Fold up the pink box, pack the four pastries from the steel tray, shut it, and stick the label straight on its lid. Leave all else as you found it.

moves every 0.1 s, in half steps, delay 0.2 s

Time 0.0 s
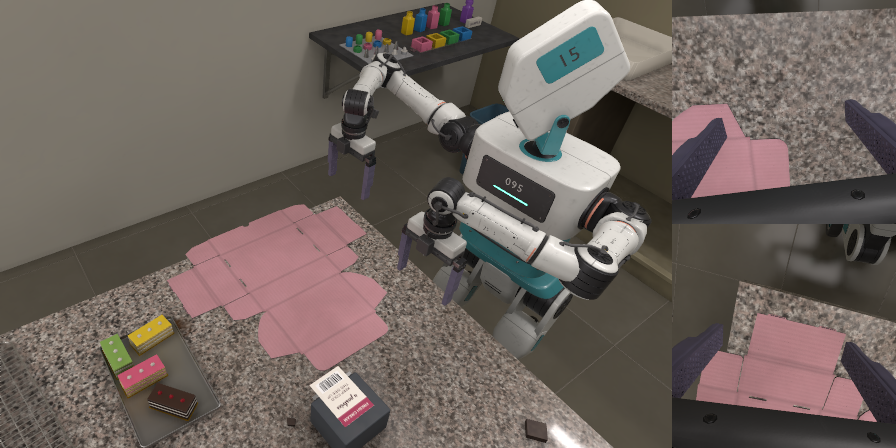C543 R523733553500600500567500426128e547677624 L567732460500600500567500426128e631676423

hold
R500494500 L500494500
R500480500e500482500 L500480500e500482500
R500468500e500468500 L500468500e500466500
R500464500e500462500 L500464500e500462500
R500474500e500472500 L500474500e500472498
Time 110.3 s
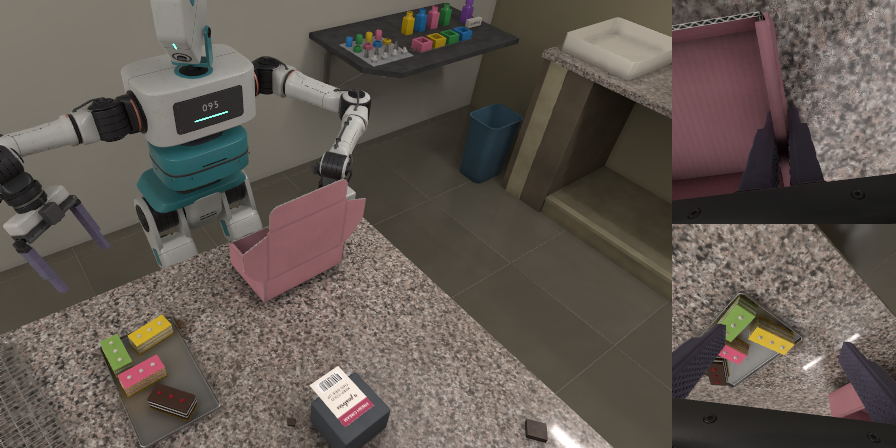C543 R376717445538592491531496595122e304686501 L510753510498600499578502562009e525687585

R445506444496482503500
R470504468496490503500
R491502489
hold
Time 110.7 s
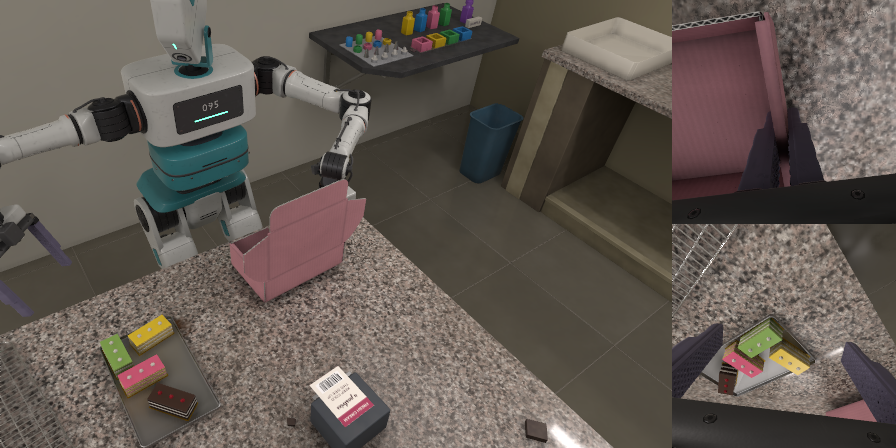C543 R363718432538592495517498599128e306685498 L510753511498600499578502562009e525687585

hold
hold
hold
B504500504
B517500514
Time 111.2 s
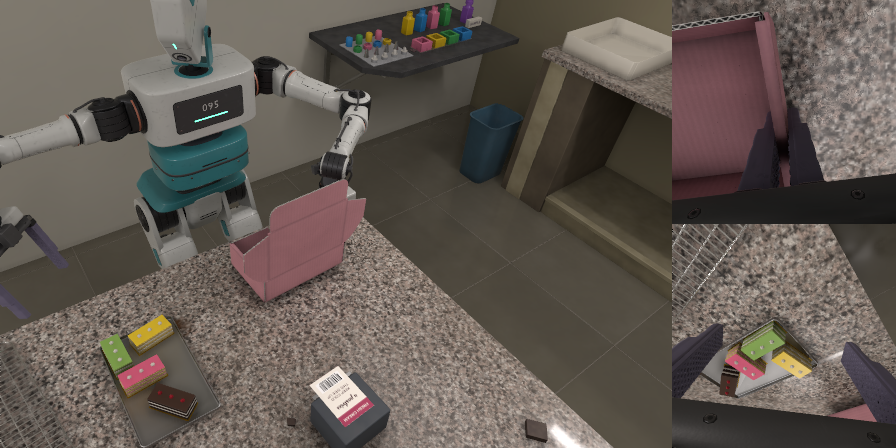C543 R362718432537593494516500599128e306685498 L510753511498600499578502562009e525687585

B532501525
R508502497 L506504497 B542501533
B541501533
B531501525
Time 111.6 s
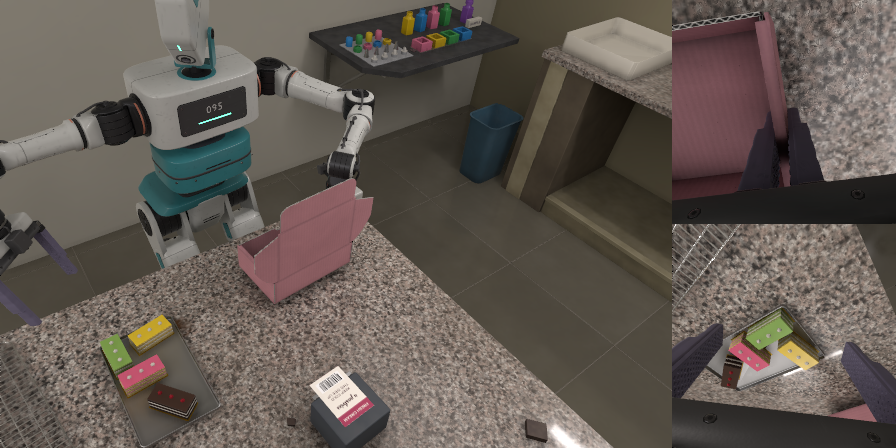C543 R373718425537593495513500599128e315685489 L517753510499600499576501565009e530687584

R496498501 B514500511
R494498503 L496496501
hold
hold
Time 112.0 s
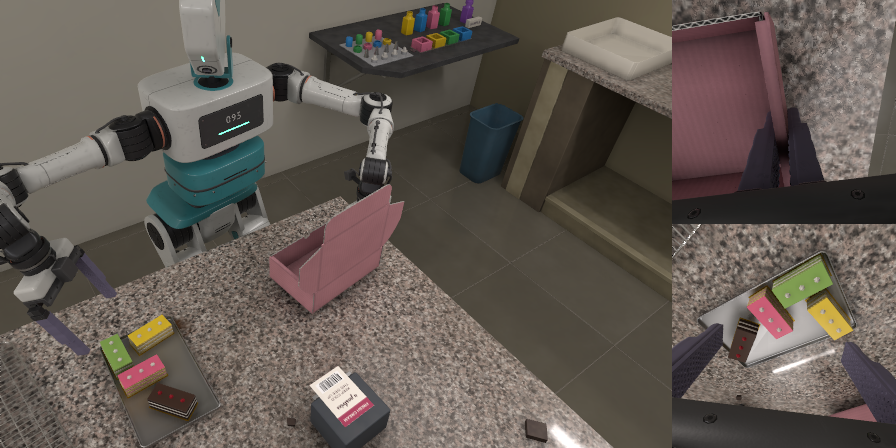C543 R396718413537593499505499600128e332685471 L533754508498600499571502571009e539687584

hold
hold
hold
R510500513500484502476 L502512502500500500500
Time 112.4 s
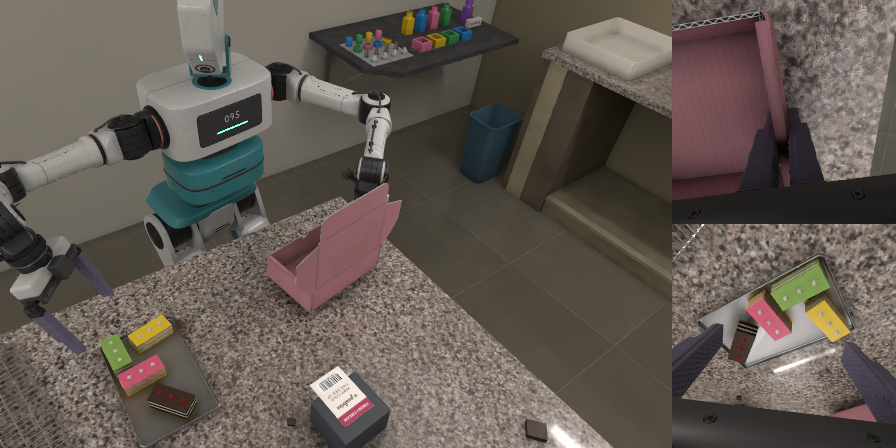C543 R394718414537593498505500600128e331685473 L532753508498600499571502571009e539687584

R523500527497470504460 L501524506
R526500530497466504460 L501522506
R524502529499464504460 L502514502498500500521
R524506531499464506460 L500506500
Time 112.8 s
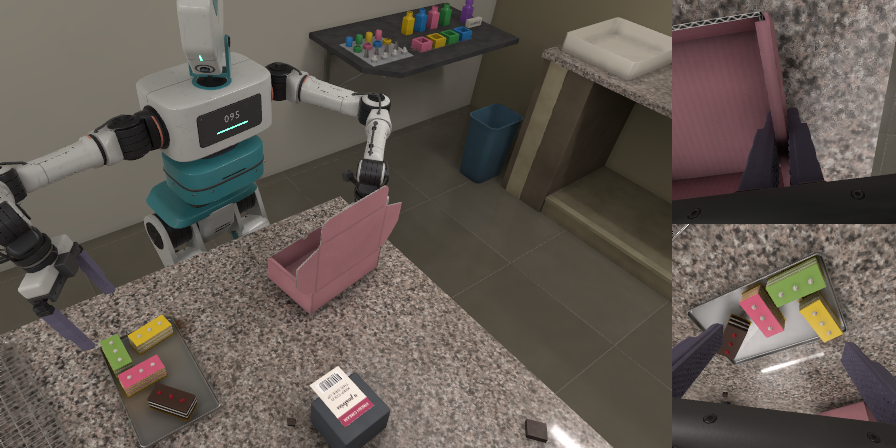C543 R397718416536593502494501600128e332684472 L532756509499600500571501571009e539689584

R524508531497464506462 L500502500500500500500
R524512531497464504500
R522518529499466504465 L500492500
R522526529499466504500 L500454500
